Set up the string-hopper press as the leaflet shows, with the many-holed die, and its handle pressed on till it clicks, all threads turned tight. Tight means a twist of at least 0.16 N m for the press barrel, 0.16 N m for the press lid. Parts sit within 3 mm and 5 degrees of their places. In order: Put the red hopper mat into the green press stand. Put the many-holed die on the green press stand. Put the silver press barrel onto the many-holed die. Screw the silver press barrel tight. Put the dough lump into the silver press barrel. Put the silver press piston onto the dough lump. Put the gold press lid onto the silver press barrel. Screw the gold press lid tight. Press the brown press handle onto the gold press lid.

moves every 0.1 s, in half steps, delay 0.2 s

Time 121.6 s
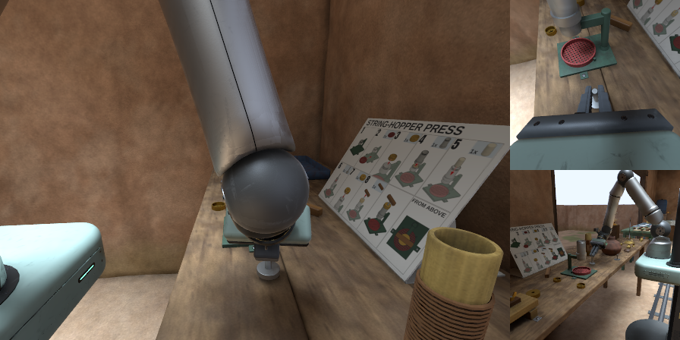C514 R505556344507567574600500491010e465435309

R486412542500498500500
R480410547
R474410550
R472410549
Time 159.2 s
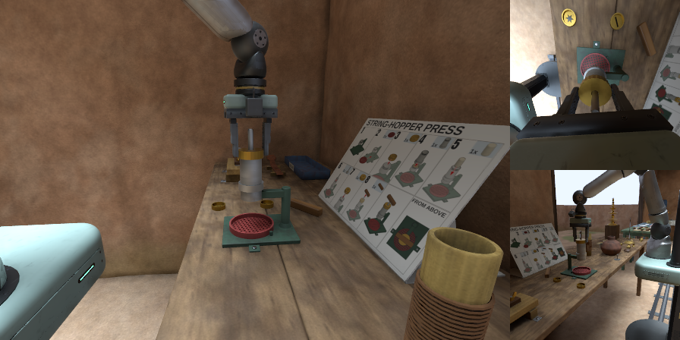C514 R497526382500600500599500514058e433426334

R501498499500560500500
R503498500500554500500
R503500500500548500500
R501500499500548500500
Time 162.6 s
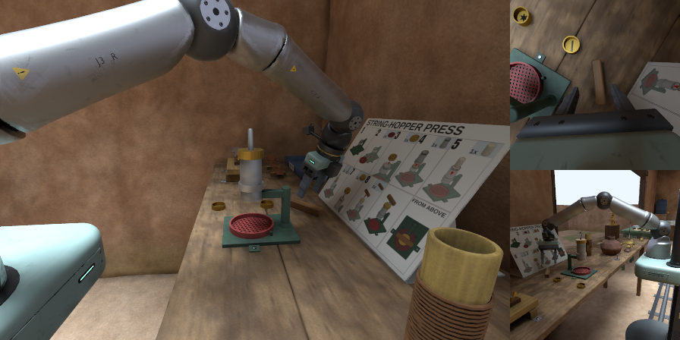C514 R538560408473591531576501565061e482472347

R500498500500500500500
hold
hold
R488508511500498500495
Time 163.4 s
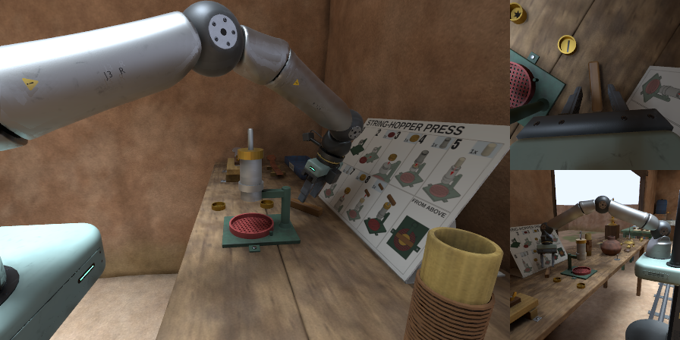C514 R537564411472591531575500566048e482476349

R489532512
R496520504
R499510501
hold
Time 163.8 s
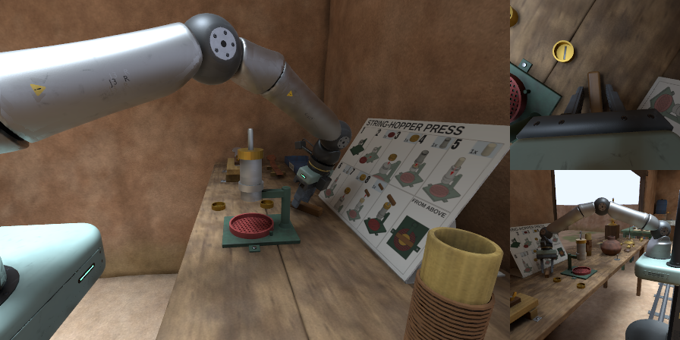C514 R533570416472591531574500567041e482479352

hold
R500500500500500500460
hold
hold
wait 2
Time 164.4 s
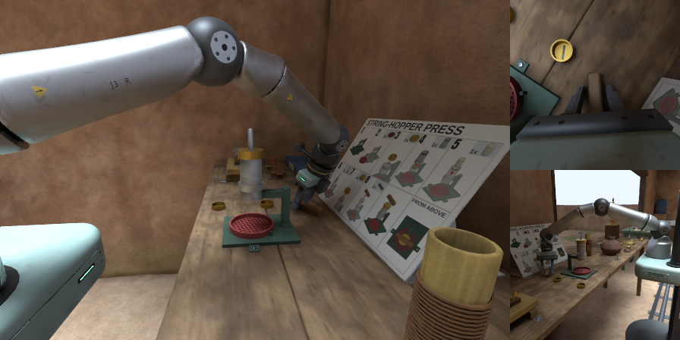C514 R533572416472591531574500567041e482479352

hold
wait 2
R499482499
R497460497500504500500
R488438489500510500500
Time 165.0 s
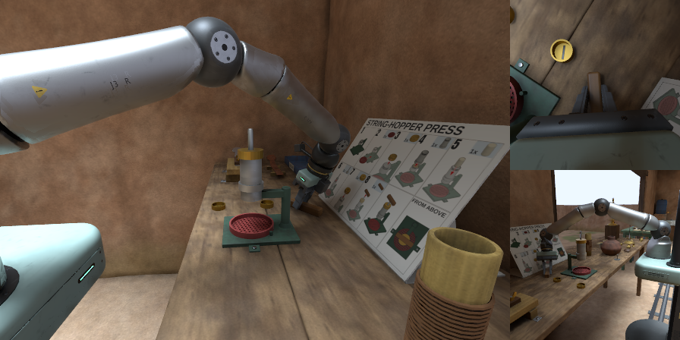C514 R533572416471591531574500567023e482478352

R480422480500514500500
R473410473500518500500
R471408470500522500500e446406473
R468408467500522500500
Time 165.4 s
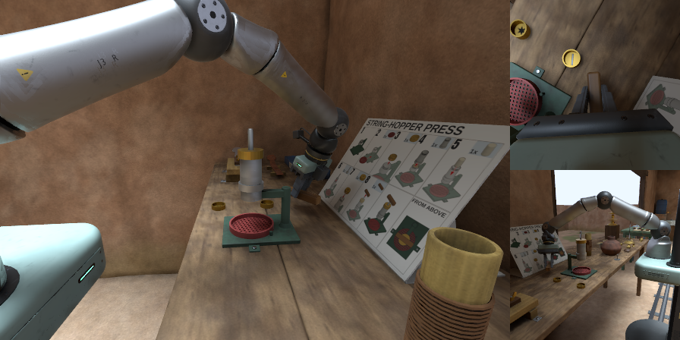C514 R530559413474591533578500562023e478467349

R465408467499522501500
R464410465499522501500
R458412468500520500500
R457414466500518500500
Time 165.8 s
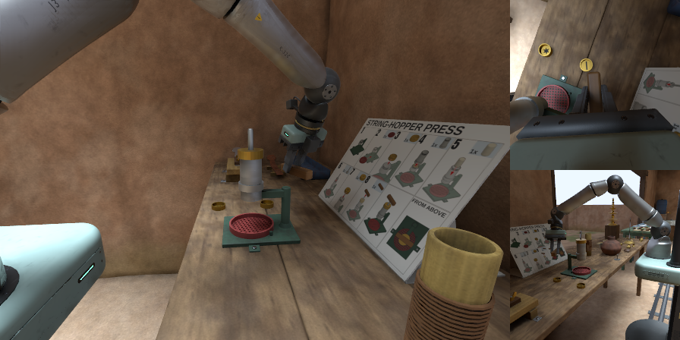C514 R523539406480591537588500548023e465447342

R455416465499516501500
R452418465499516501500
R448422463500520500500
R441436458500524500500
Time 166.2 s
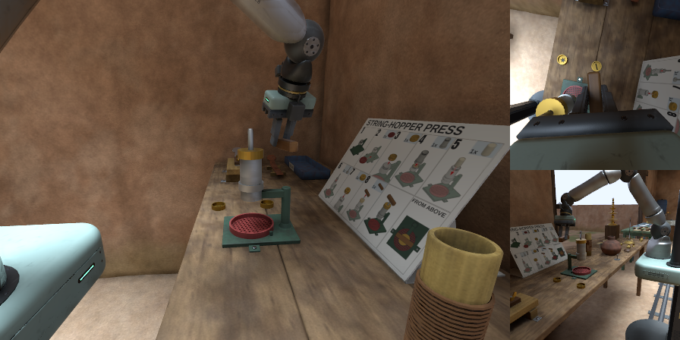C514 R514520399486591540594500534023e450432332

R437452460499526501500
R449476470499522501500
R467496481500516500500
R485504492500508500500
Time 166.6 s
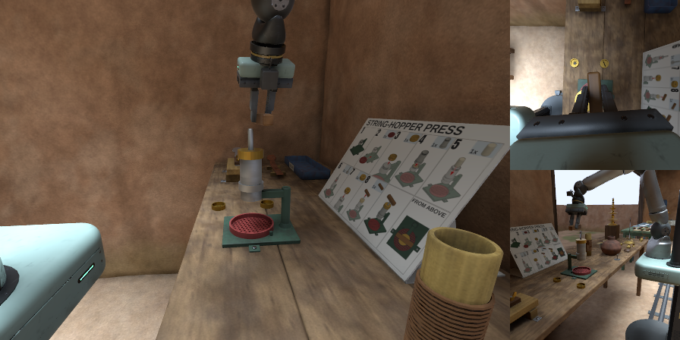C514 R501505390493591542599500517023e433422321

hold
R501502501499500501500
hold
R500500500
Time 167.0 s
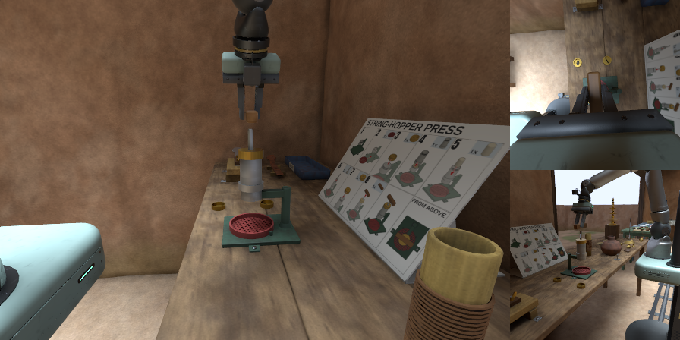C514 R497505388496591542600500510023e428420317

R500502500
R500512500
R499522501
R499524501
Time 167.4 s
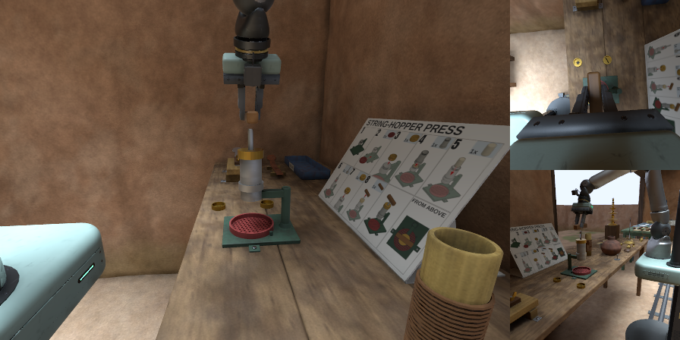C514 R497506388496591541600500510023e428420317

R500522500
R501518499
R500512500
hold
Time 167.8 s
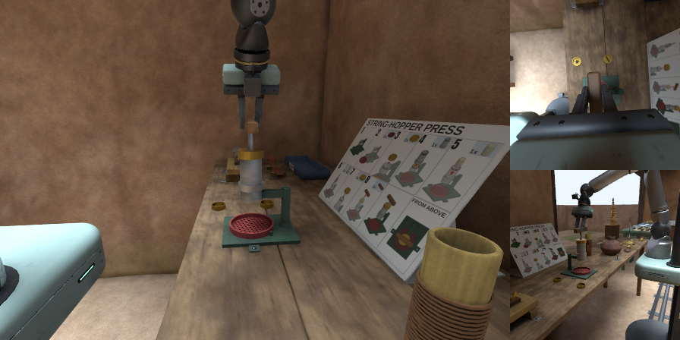C514 R497511388496591541600500510023e430421318

hold
R500500500
hold
R500500500503500500500
R500498494508500500500
R502496490514502501500
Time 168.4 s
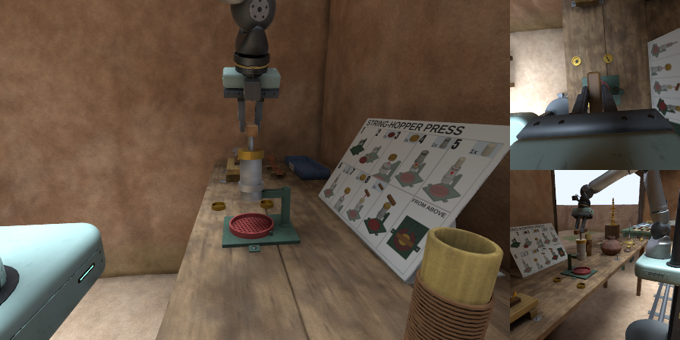C514 R497512388496591542600500510023e430421319

R501496489514502501500
R501500489508500500500
R499508490
R501514489
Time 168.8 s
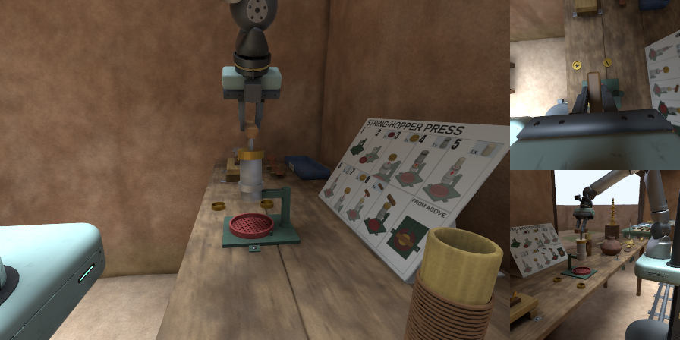C514 R497511386496586550600500509023e429420316

R501518489
R501522489
R501524489
R501526489
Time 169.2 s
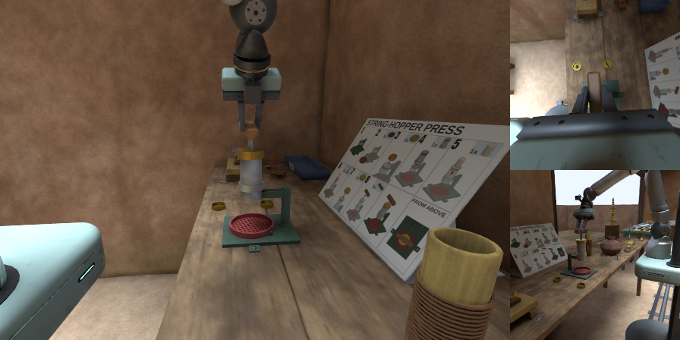C514 R497512387496586551600499509023e430420316

hold
hold
R501514489
R500506492494500502500
R500502497489500502500
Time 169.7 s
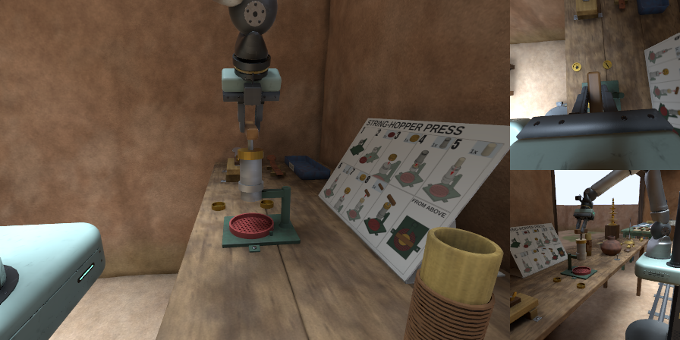C514 R497512387496585552600499509023e430420316

R500498503484500501500
R500492503483500499500
R500488503489500499500
R500490500494500500500
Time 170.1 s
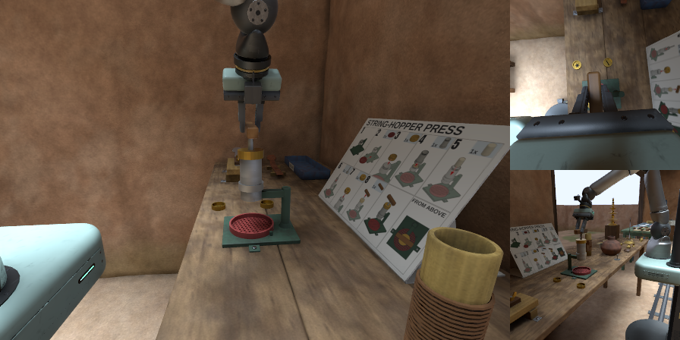C514 R497512387495588547600500509023e430421317

R500492497
R500494497
hold
hold
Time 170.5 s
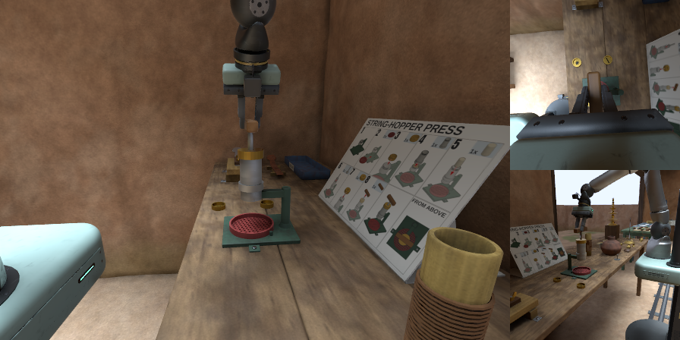C514 R497510388496590543600500509023e429420317

R500502500
R499508499
R499512499
R500512497
hold
